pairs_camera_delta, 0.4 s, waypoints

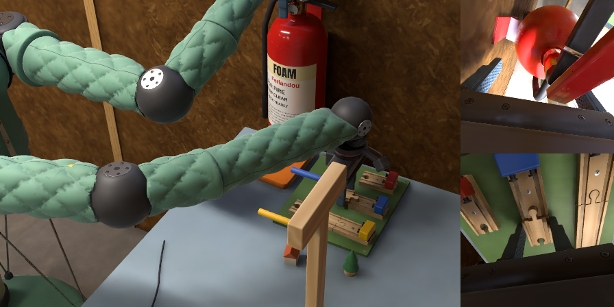R 255 90 1578, 4 77 63, -51 56 -65, 39. L 144 -362 1692, 4 77 63, -34 61 -72, 110. Camera 1109, -4 -77 -63

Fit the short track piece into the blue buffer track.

R: position x=+0 y=+4 z=+4 rotation rx=+0.0 ry=+0.2 rz=+0.0 grip=-10 | L: position x=+0 y=+0 z=+0 rotation rx=+0.1 ry=+0.0 rz=+0.0
